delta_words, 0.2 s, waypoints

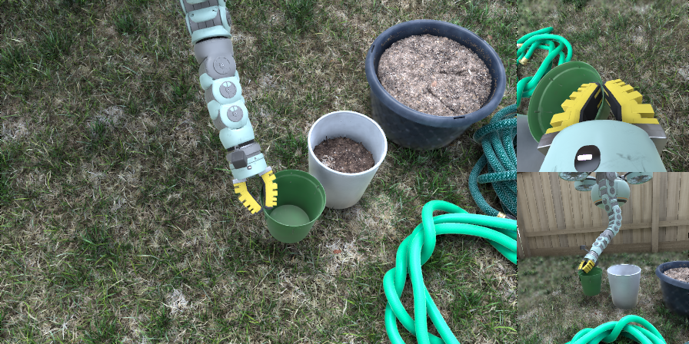R 13 939 503, 35 55 -76, -94 16 -32, 1. Camera 1108, 0 85 53, 100 0 0

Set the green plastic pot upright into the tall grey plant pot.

R right 2 up 22 near 5 ccw 2 close 1
